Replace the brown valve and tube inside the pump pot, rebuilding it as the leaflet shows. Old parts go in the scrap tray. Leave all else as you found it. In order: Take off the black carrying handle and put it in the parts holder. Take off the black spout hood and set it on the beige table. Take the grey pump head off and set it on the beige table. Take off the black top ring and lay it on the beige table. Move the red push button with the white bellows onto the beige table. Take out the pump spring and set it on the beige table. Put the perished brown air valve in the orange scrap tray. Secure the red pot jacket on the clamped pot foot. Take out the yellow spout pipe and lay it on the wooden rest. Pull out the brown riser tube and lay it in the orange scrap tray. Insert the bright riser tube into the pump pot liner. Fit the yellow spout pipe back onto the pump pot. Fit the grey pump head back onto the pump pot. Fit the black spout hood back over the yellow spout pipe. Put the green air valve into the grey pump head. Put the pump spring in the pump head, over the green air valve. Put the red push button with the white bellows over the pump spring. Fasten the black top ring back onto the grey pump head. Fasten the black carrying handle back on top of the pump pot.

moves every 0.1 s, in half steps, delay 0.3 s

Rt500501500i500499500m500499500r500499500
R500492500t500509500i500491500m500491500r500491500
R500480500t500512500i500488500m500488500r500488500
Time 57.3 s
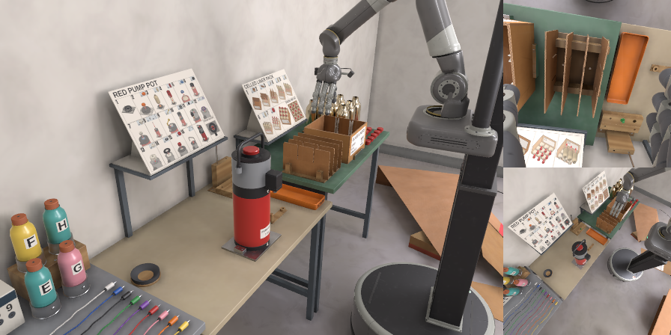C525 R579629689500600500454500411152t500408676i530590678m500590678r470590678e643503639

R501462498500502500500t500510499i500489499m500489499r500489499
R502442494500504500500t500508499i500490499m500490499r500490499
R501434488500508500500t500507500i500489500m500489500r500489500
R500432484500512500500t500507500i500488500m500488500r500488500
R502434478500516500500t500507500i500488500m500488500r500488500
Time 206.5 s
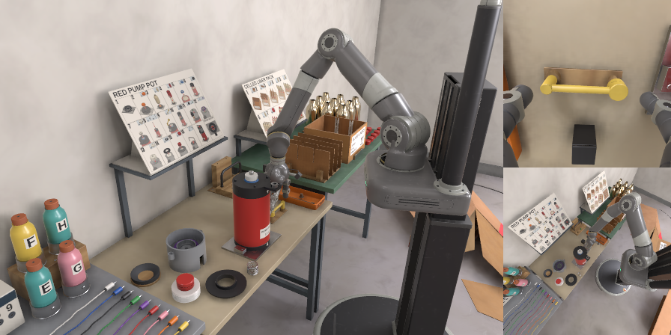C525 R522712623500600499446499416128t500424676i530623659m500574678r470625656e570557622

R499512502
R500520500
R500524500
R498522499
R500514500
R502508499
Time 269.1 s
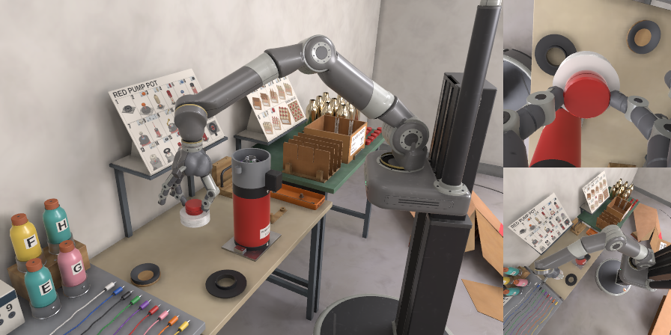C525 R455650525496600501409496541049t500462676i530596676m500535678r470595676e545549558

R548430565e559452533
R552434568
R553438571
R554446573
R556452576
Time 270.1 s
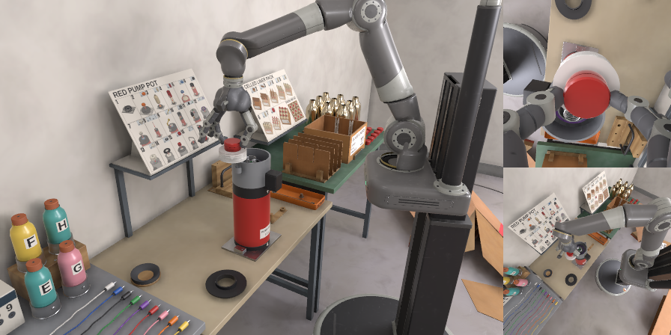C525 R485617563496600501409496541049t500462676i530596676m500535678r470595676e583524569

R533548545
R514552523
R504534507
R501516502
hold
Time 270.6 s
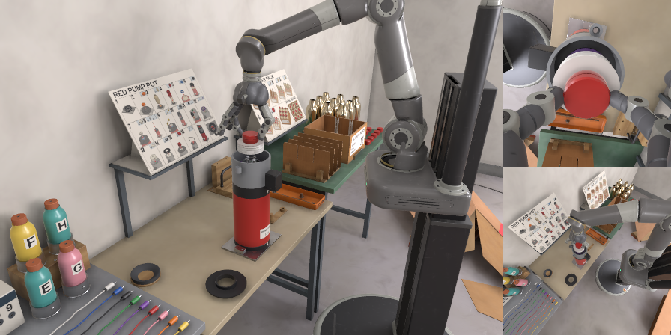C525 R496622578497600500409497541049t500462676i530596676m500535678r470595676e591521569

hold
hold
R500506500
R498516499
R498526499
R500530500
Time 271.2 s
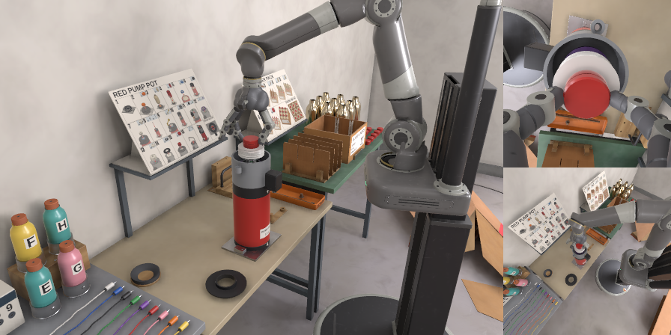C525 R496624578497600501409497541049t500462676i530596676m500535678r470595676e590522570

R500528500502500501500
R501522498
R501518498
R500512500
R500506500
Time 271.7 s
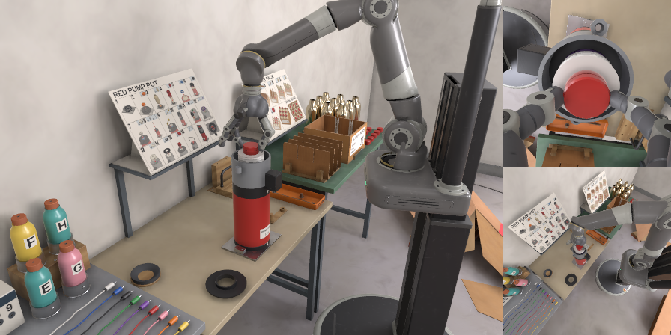C525 R496631578498600502409497541049t500462676i530596676m500535678r470595676e588523571

hold
hold
R500500500t500511498i500499500m500482496
Rt500504499m500494499
Rt500499500i500501500m500501500
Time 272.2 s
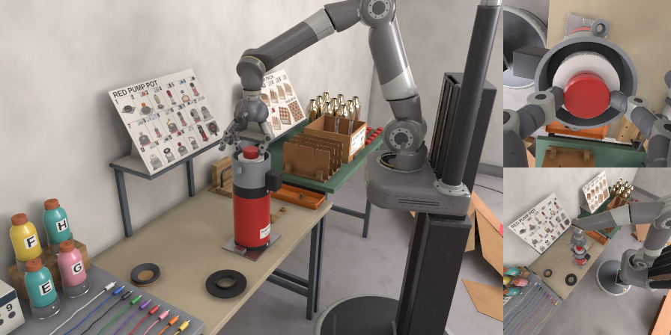C525 R496634578497600502409497541051t500461676i530595676m500536678r470595676e587523571

Rt500498500i500501500m500502500
Rt500497500m500503500
Rt500496500m500503500
Rt500494500i500514492m500505500r500515492
Rt500496500i500517490r500517491
Ri500516490r500517490
Ri500516489r500516489
R500498500i500513490r500513490
R500490500r500509493
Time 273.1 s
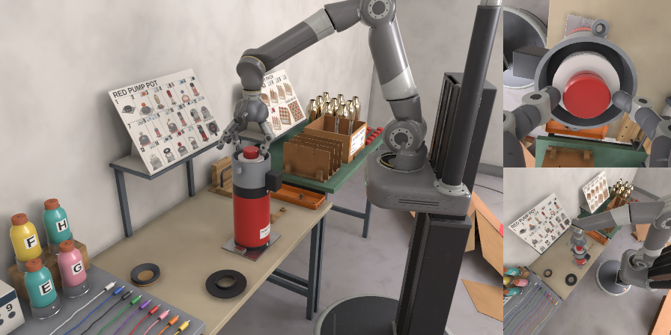C525 R496634578497600502409497541063t500456676i530609669m500542678r470609669e587523571

R500482500i500503497
R500478500i500504496r500503497
R500478500
Rr500501499
Ri500503497
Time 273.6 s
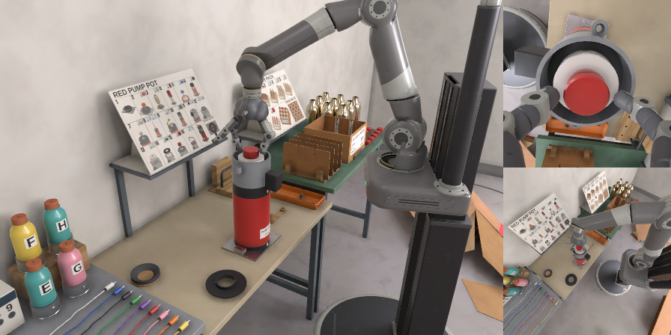C525 R496631578497600502409497541063t500455676i530621660m500542678r470623658e588522570

R500500500
hold
Ri500505495m500501500
Rt500493502i500501499m500507502r500495504
Rt500477505i500490508m500521504r500485512
Rt500462503i500478514m500537502r500474518
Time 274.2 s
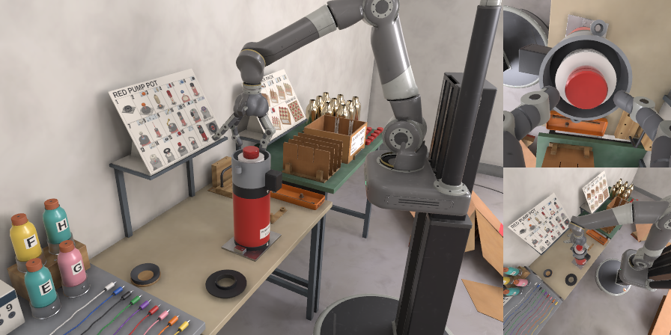C525 R496629578497600502409497541064t500455676i530620661m500542678r470625657e589522570

Rt500461498i500480512m500537498r500472516
Rt500473495i500486507m500523496r500480510
Rt500486496i500489504m500513497r500490504
Rt500493498
hold
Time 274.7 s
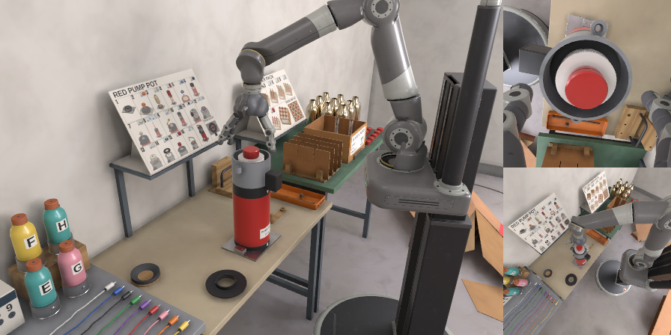C525 R496629578497600502409497541147t500414678i530598675m500584680r470594677e589522570

R500498500t500502500i500495501m500497500r500496501
R499490496t500504501i500497501m500498500r500497501
R496484486t500502499i500498500m500498499r500497500
R486500461t500503501i500498501m500499501r500498501
R477524433t500500499i500499500m500499500r500499500
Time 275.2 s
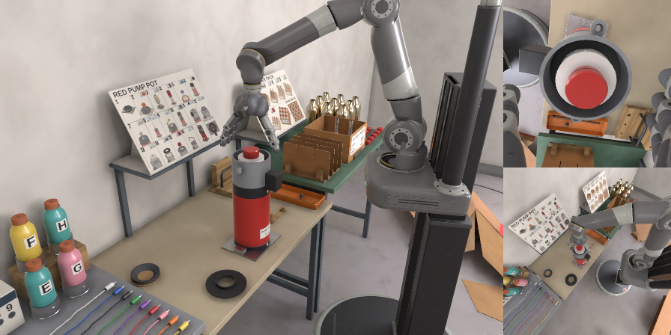C525 R496628577497600502409497541152t500410677i530588678m500588679r470589678e589522570

R473540418499500498500t500504502i500498501m500497501r500498501
R472546413t500498499i500501499m500501499r500501499
R472552415t500504501i500498500m500499500r500498500
R474558416t500509502i500496501m500496501r500496501e445526495
R474566420t500498499i500501500m500501500r500501500
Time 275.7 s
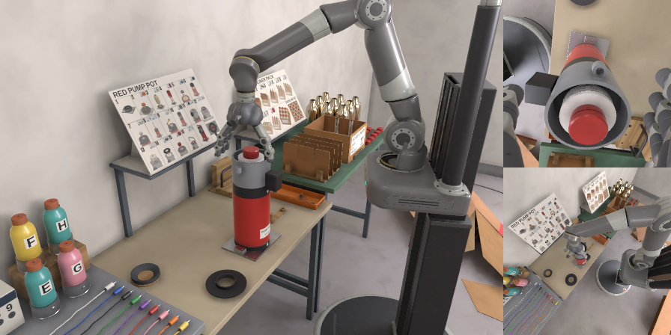C525 R490634560499600501409498541150t500413677i530586679m500586679r470586679e580525569

R476572429m500502499r500502499
R478578436i500503499
R482582439
R481586443
R480588445
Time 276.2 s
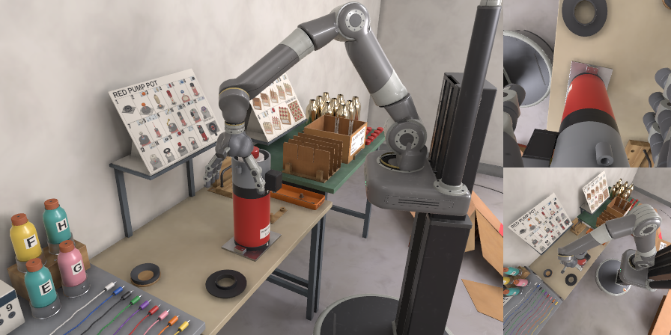C525 R482653539499600501409499541151t500412677i530586679m500587678r470586678e563534566

R483590450498500501500
R486592454
R487596463
R488598470
R490600476e453562481
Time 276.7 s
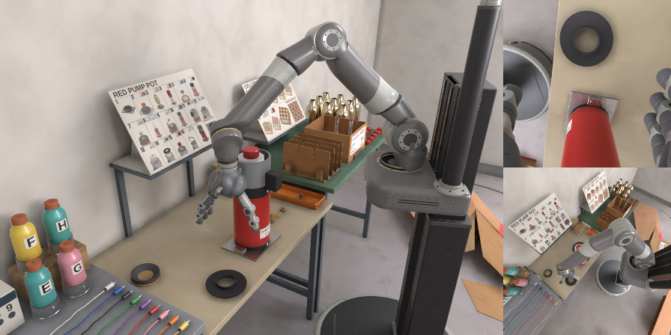C525 R477678524500600501409499541152t500411676i530587678m500587678r470587678e547548558

R492602483e455564483
R497598489e461560483
R498586493
R500562500
R499536504
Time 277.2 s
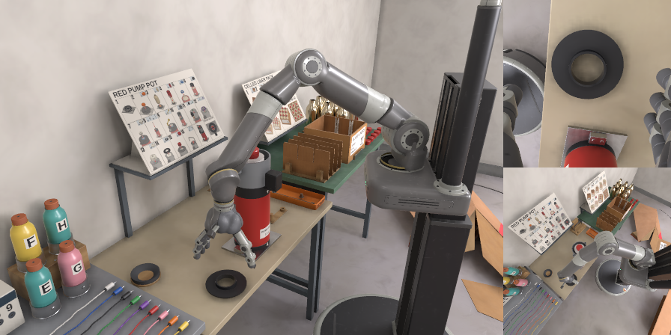C525 R475706517500600501409499541152t500411676i530587678m500587678r470587678e534565552

R499516502
hold
hold
R501500502
hold
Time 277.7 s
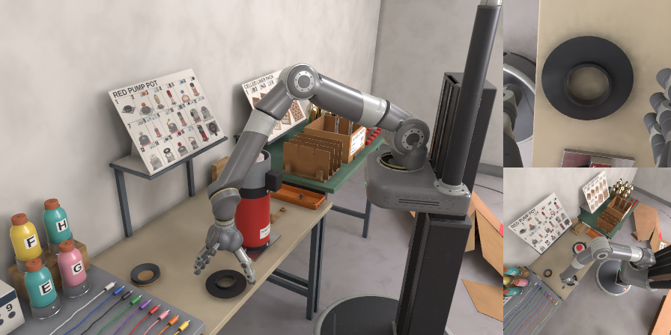C525 R475715517499600500409499541152t500411676i530587678m500587678r470587678e531571550

hold
R499510502
R499522502
R499534502
R500538500
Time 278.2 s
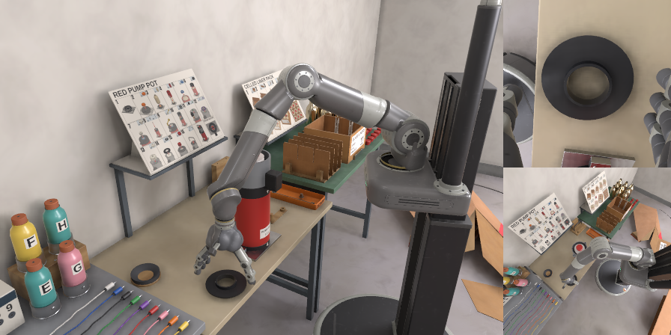C525 R475716517499600500409499541152t500411676i530587678m500587678r470587678e530572550

R502534501
R500524500
R500512500
hold
hold
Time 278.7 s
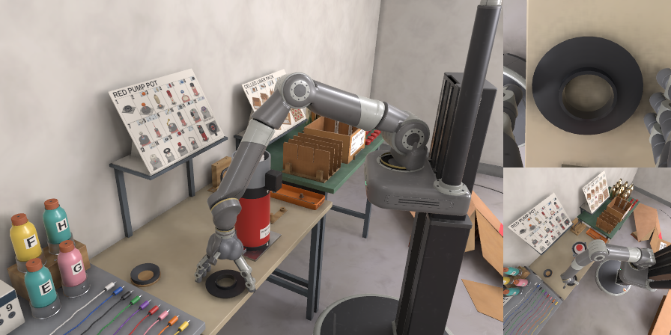C525 R475725517499600500409499541152t500411676i530587678m500587678r470587678e528578549

Rt500504500i500496500m500495500r500496500
Rt500512500i500488500m500488500r500488500
Ri500489500m500488500r500488500
Rt500509500i500489500m500488500r500489500
Rt500507500i500496500m500495500r500496500
Rt500494500i500496500m500501500r500495500
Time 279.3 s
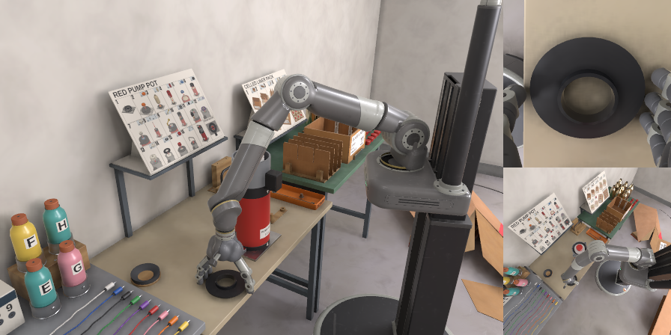C525 R475725517499600500409499541133t500420676i530577679m500576678r470576678e528578549

Ri500496500
hold
Rt500510501i500499500m500495501
Rt500518502i500497501m500491501r500495501
Rt500508500i500499500m500495500r500499500
Ri500498500m500496501r500498500
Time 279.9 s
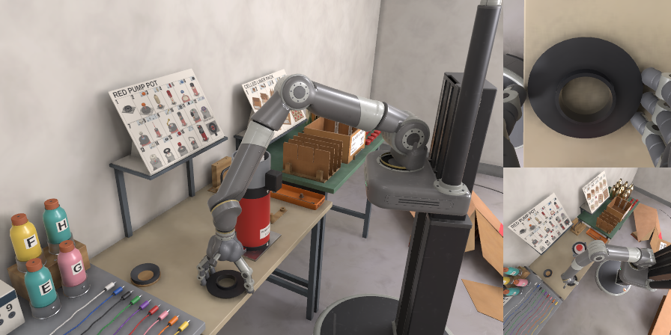C525 R475726517499600500409499541134t500417676i530569678m500574678r470569678e528578549

Rt500509501i500495500m500492501r500494500
Rt500517503i500492501m500489502r500491501
Rt500518503
Rt500520502i500490501m500487502r500490501
Ri500491500
Rm500487501
hold
R500498500
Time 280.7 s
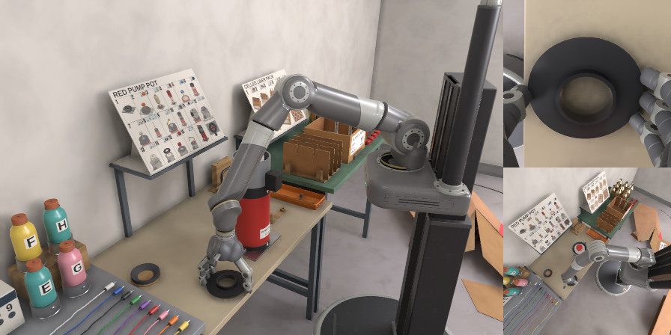C525 R475726517499600500409499541127t500423676i530567679m500573678r470567678e528578549

R500486500
R500472500
R500446500
R500424500
R500406500
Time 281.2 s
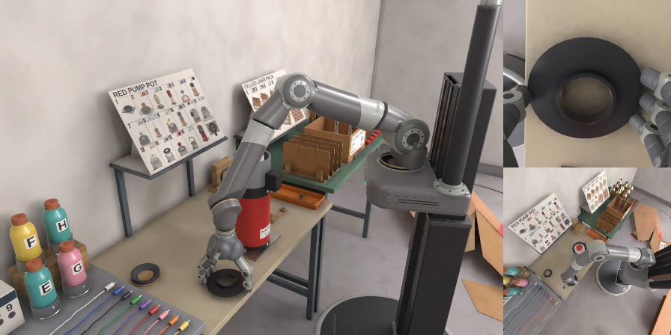C525 R475722517498600500409498541127t500423676i530567678m500573678r470566678e529576549

R500398500e533440522
R500396500
R500396500
R500396500
R500396500
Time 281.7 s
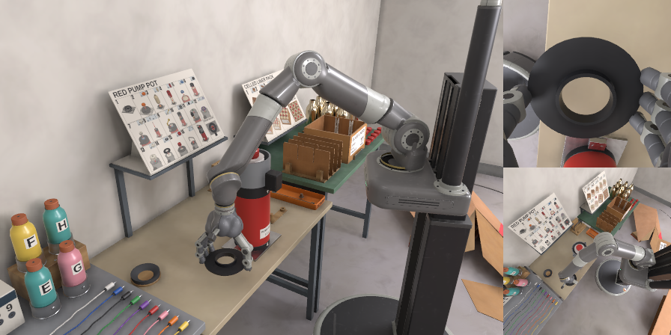C525 R475697517498600500409498541127t500423676i530567678m500573678r470566678e538560554

R499398502
R499396502
R502396507
R504398516
R507402527
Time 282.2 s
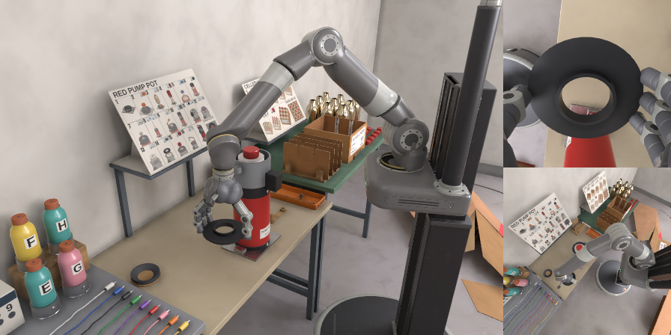C525 R475669517498600500409498541127t500423676i530567678m500573678r470566678e550545556

R511406536
R516412548e547464525
R519418559
R522424570
R525432575
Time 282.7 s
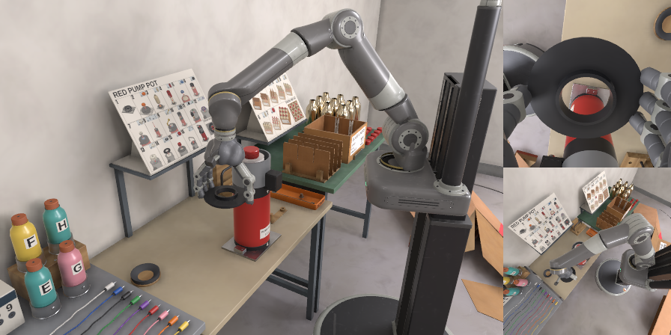C525 R478642526498600500409498541127t500423676i530567678m500573678r470566678e563534560

R526442580
R528452587
R530466593
R531478596
R531492598
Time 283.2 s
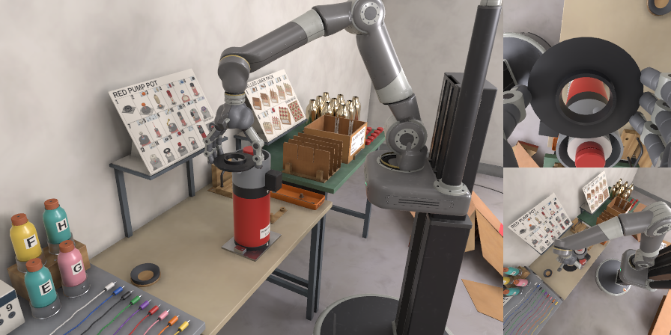C525 R485624546498600500409498541127t500423676i530567678m500573678r470566678e579525565

R529504597
R527512589
R525520573
R515524542
R504526514
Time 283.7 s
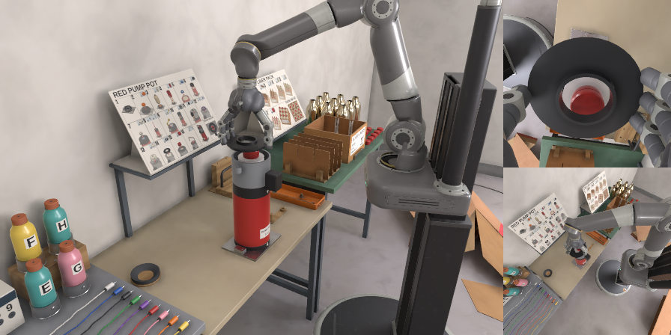C525 R494623572498600500409498541127t500423676i530567678m500573678r470566678e589522569

R499516502
hold
hold
hold
hold
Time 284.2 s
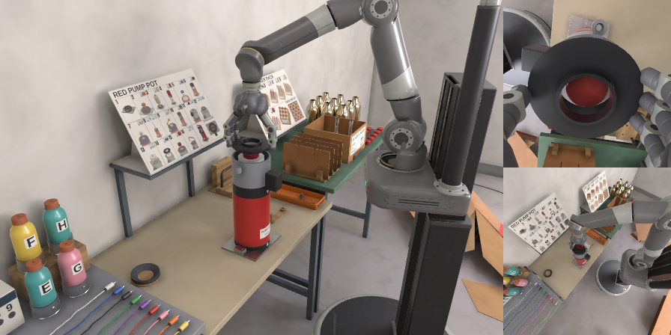C525 R496628578499600500409499541127t500423676i530567678m500573678r470566678e589522570

hold
R498508499
R498516499
R498524501
R500528500
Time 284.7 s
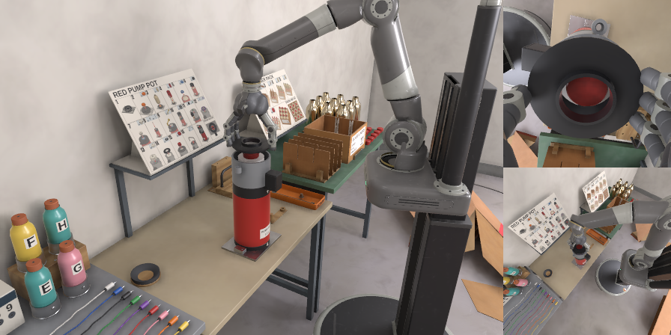C525 R496628578499600500409498541127t500423676i530567678m500573678r470566678e588522570

R500528500
R500524500
R500518500
R500514500
R500508500501500502500
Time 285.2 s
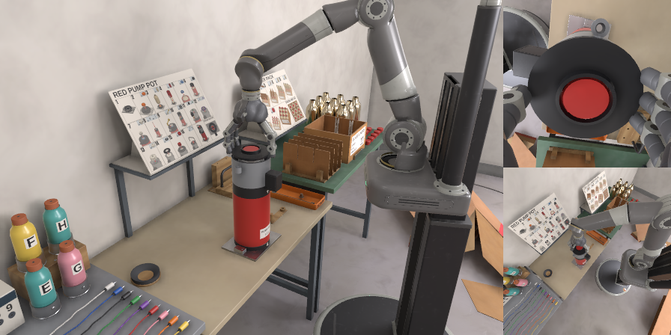C525 R496636578499600500409499541127t500423676i530567678m500573678r470566678e585523571

hold
Rt500521502r500492500
hold
Rt500515502i500493501m500490501r500494500
Rt500505501i500498500m500497500r500498500
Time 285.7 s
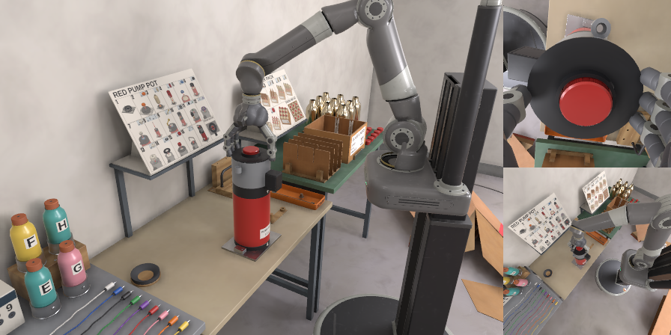C525 R496637578498600501409498541127t500423676i530567678m500573678r470566678e585524571

Rt500499500i500501500m500501500r500501500
Rt500498500i500502500m500502500r500502500
Rt500497500i500503500m500503500r500503500
Rt500496500i500504500m500504500r500504500
Rt500493500i500512500m500508500r500512500
Rt500497500m500505500r500511500
Rr500508500
Rm500500501
Rt500501501
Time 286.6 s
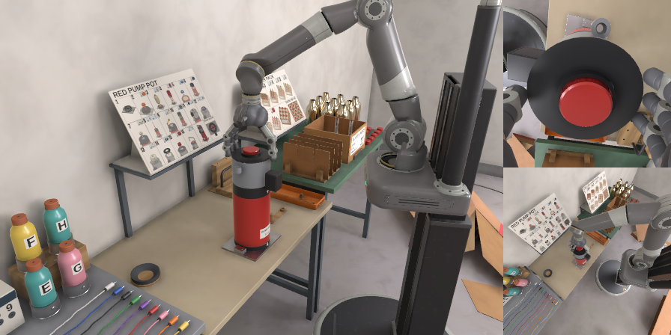C525 R496638578498600501409498541143t500415675i530577678m500581677r470576678e585524571

hold
Rm500499500
R500498500501502498500
R500494500501506498500
R500490500498510499500
R500486500498514499500
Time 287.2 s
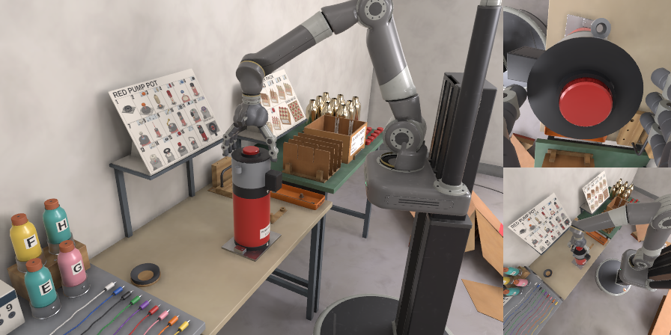C525 R496637578498600501409498541142t500416676i530581678m500581678r470582678e585524571

R500484500500516500500
R500484500500516500500
R500488500500512500500
R499492502500508500500
hold
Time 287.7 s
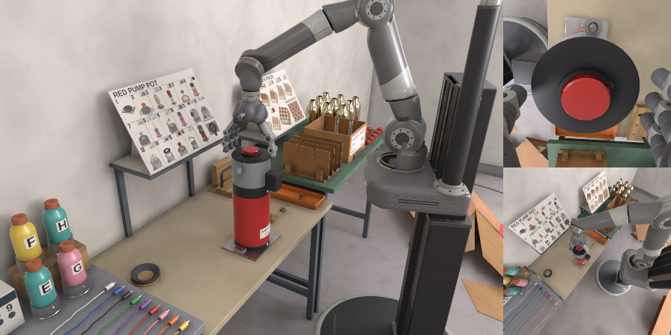C525 R496634578499600501415499553142t500416676i530581678m500581678r470582678e586523570

hold
Rt500504500i500496500m500496500r500496500
Rt500512500i500488500m500488500r500488500
Ri500488500m500488500r500488500
Rt500508499i500488500m500488500r500488500
Rt500505499i500488500m500488500r500488500
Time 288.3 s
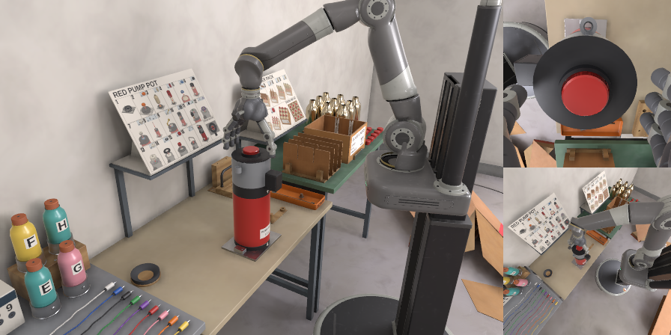C525 R495633578499600501417499556137t500419676i530578678m500578678r470579678e586523570

Rt500505499i500488500m500488500r500488500
Rt500507500i500488500m500488500r500488500
Rt500509500i500495500m500495500r500495500
Rt500510500i500495500m500495500r500495500
Rt500510500r500496500
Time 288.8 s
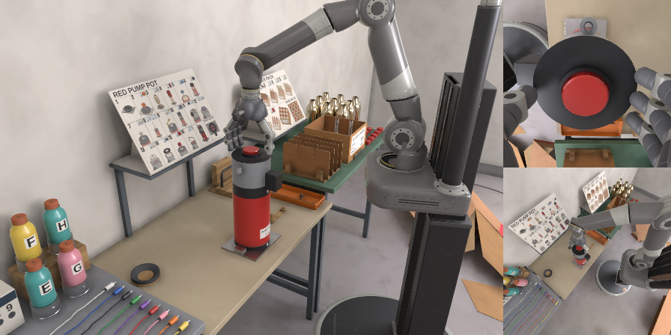C525 R495633578499600501417499556105t500431676i530558678m500559678r470559678e586523570

Rt500499500i500499500m500499500r500499500
Rt500503500i500496500m500496500r500496500
Ri500499500m500499500r500499500
Rt500506500
Rt500505500
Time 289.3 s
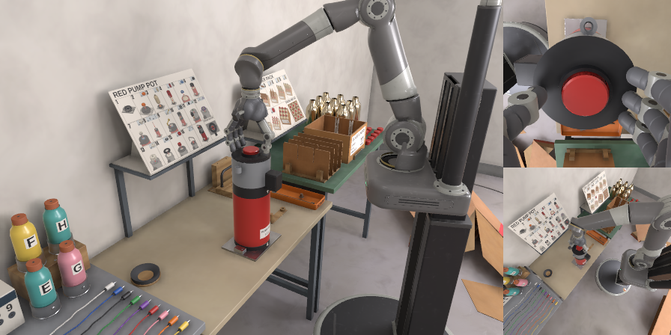C525 R496633578499600501417499556090t500439676i530552678m500552678r470552678e586523570

Rt500503500i500499500m500498500r500498500
Rt500509500i500495500m500495500r500495500
Rt500502500i500501500m500501500r500501500
Ri500502500m500502500r500502500
R500506500t500498500
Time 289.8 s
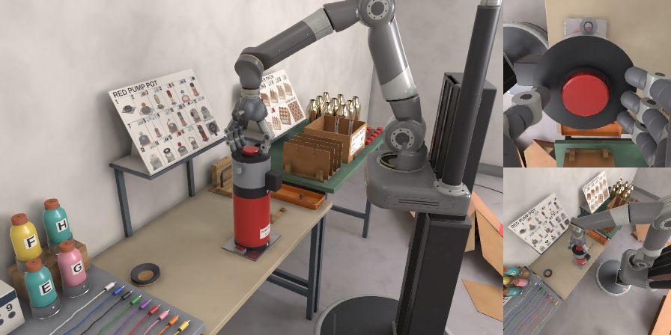C525 R496633578499600501417499556080t500446676i530550678m500550678r470549678e586523570

R500510500i500501500
R500514500
R500516500
R500520500t500499500
R500524500
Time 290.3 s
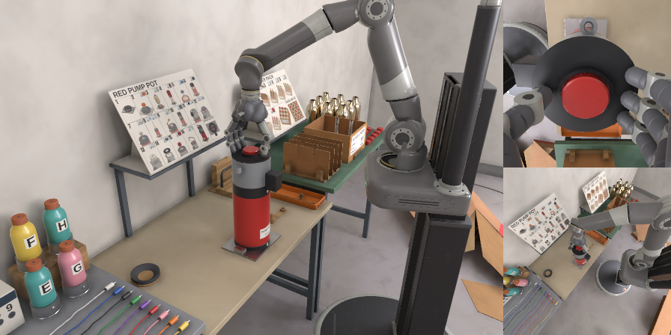C525 R495634578499600501417499556081t500447676i530551678m500551678r470551678e586523571

hold
hold
R501514498
R502506499m500501501r500502501
R502496499t500499501m500502501
R501490498i500501500
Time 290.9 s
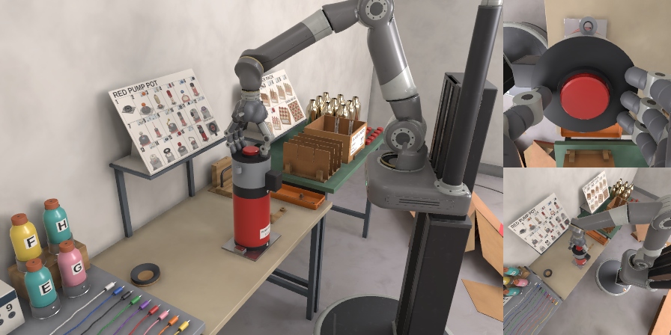C525 R495634578499600500417499556081t500447675i530551678m500551678r470551678e585523571

R500490500
Rt500501500i500501500m500499500r500499500
Ri500499500m500499499
Ri500499500
R500498500
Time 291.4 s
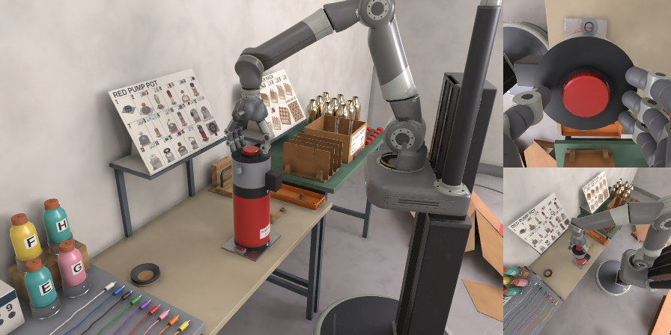C525 R496633578499600501417499556084t500446676i530552678m500553679r470553679e586523570

R500486500
R499474504t500504500i500496500m500496500r500496499
R503460519501500502500t500512500i500488500m500488500r500489499
R507458541503500505500i500488500m500488500r500488500
R515486566504500507500t500512500i500488500m500488500r500488500
R520522586506500508500t500512500i500488500m500488500r500488500
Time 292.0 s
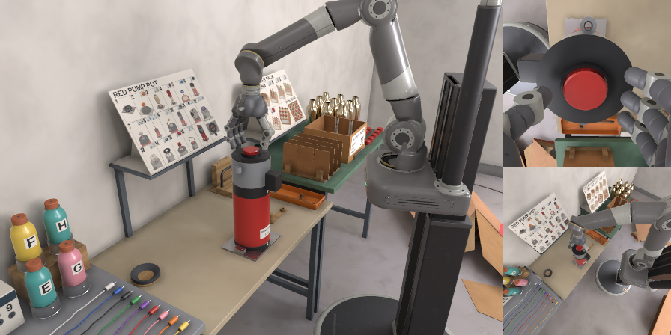C525 R496628580498600501417498556074t500450676i530547678m500547678r470548678e589522569

R519538597506500508500t500512500i500488500m500488500r500488500
R519538597507500510500i500494500m500494500r500493500
R519538595507500512500t500505499r500498500
R517538594507500512500t500504500i500497500m500497500r500497500
R512542593507498510500t500505499i500498500m500498500r500498500
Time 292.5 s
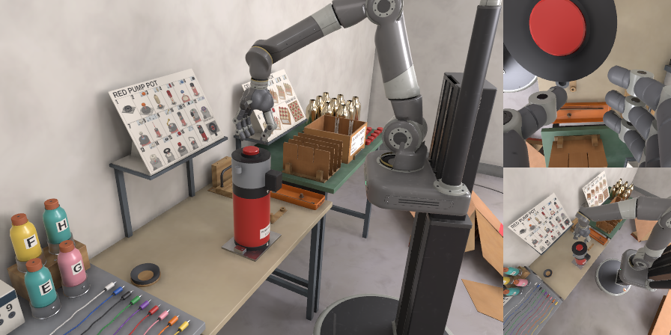C525 R501632603490599506417488555040t500467676i530529678m500530678r470530678e593521572

R507544593507500510500t500510497i500495499m500495499r500495499e490510537
R499544593509500511500t500502500i500499500m500499500r500499500e486514544
R495546592509500513500t500506498i500496499m500497499r500496499
R488548588507500512500t500497501i500500501m500499500r500499500
R482550588507500512500
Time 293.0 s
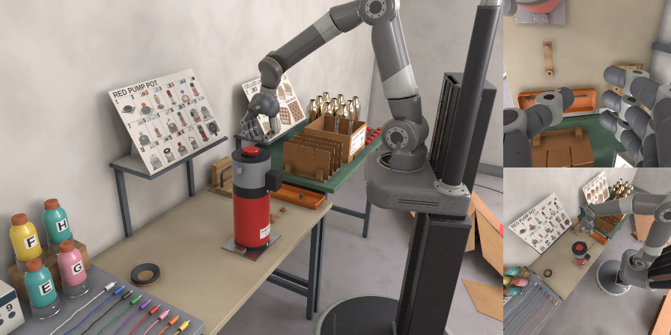C525 R503643629480597513419477554028t500475675i530526678m500526677r470526678e591523581

R476552587509500513500m500500501
R472552586509500511500r500500501
R467552582509500511500
R463554579507500512500
R460554578507500512500
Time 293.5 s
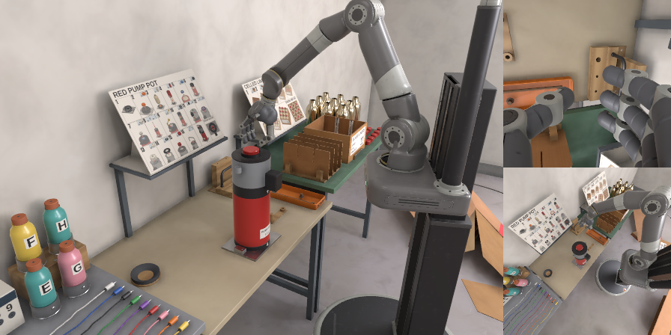C525 R498657653471594519422465551030t500472675i530526679m500526678r470526678e583531596

R460556578507500512500
R455562571507498510500
R453566564507498510500
R450572553506500508500
R449578540504500507500
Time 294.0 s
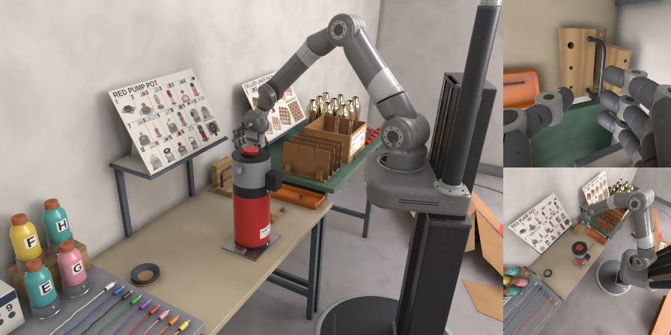C525 R488673675462589524425455549030t500472675i530526679m500525678r470525678e574547614

R451574526503500505500
R458562515
R469544508
R481528503
R492512500
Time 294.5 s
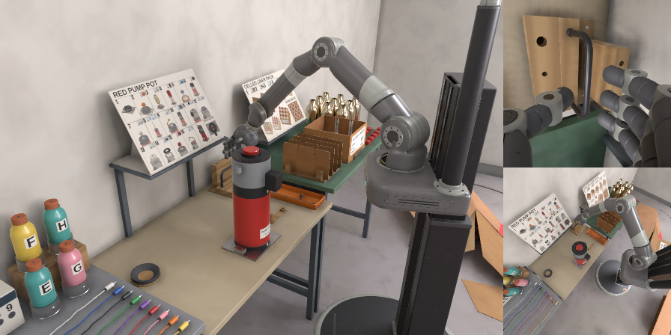C525 R476692686459587526427451547030t500472675i530526679m500525678r470525678e563566624

R498502499
hold
R500500500
R500502500
R498506501
